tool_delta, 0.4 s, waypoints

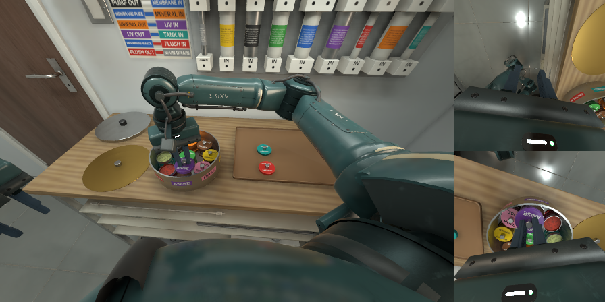R -124 324 291, 1 100 0, -91 1 -41, 14. L -393 305 119, 1 100 0, 32 0 95, 36. Base. Head -26 44. Camera 1254, 0 70 72, 100 0 0

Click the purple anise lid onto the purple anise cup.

R495512500499499501494 L500500500500500500500 B500500500
